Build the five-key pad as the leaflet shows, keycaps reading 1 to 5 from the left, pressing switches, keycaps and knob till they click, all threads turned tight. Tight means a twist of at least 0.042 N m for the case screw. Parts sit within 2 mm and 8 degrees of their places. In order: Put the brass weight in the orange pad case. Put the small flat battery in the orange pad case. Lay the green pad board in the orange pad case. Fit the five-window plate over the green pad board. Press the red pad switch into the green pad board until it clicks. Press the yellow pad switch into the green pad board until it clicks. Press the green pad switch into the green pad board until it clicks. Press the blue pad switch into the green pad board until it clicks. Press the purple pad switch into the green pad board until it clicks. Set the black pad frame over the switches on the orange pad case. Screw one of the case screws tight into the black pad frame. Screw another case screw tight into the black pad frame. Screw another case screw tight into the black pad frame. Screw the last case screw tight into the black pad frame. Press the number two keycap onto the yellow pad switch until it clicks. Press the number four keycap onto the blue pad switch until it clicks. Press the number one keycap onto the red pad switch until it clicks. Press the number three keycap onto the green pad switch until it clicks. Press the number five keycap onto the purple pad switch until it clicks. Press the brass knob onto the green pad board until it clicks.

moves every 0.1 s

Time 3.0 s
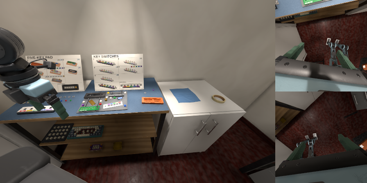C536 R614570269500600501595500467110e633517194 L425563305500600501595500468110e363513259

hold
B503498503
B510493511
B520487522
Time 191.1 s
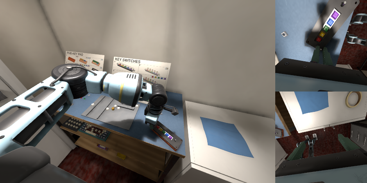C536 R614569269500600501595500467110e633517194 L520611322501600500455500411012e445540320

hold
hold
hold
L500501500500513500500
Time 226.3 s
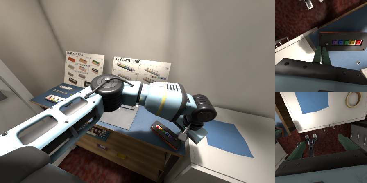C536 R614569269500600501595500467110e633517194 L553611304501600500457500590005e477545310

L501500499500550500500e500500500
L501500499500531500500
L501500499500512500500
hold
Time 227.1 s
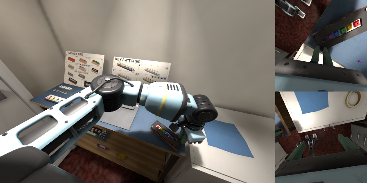C536 R614569269500600501595500467110e633517194 L553611304501600500494500600012e477545310

hold
L499500500500496499500
L499500500500477499500
L500500500499456500500e499499500
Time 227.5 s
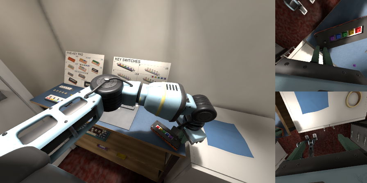C536 R614569269500600501595500467110e633517194 L553611304501600500469500595012e477546310

L500500500499448500500
L500500500500446500500e502496499
L500500500500445500500
L500500500500446500500
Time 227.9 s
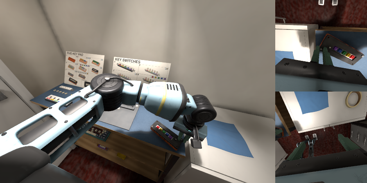C536 R614570269500600501595500467110e633517194 L553612304501600500409501542012e477545310

L500501500499446500500e500497500
L500500500500446500500
L500499500500445500500
L500500500500445500500e502497499
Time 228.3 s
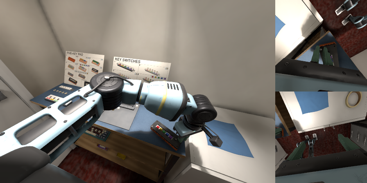C536 R614569269500600501595500467110e633517194 L553611304501600500408501461012e477544310

L500501500499445500500
L500500500499446500500e502495499
L500500500500446500500
L500500500500446500500
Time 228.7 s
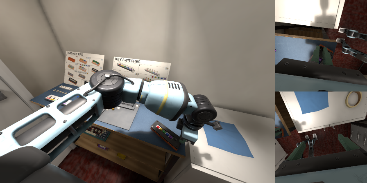C536 R614569269500600501595500467110e633517194 L553611304501600500467501406012e478542309

L500500500500445500500e502497499
L500500500500446500500
L500501500500446500500e501495499
L500502500499449500500
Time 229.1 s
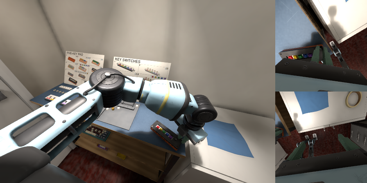C536 R614569269500600501595500467110e633516194 L553611304501600500546500411012e478540309

L500502500500468500500
L500501500500489500500
hold
hold
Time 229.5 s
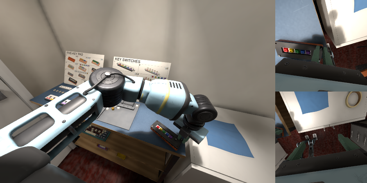C536 R614569269500600501595500467110e633517194 L553611304501600500562500422012e478540309

L500502500500500500488
hold
hold
hold
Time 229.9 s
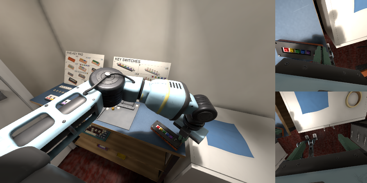C536 R614569269500600501595500467110e633517194 L553611304501600500562500422005e478540309

L500501500500512500500
L500501500500532500500e500501500
L500501500500545500500
L500501500500549500500
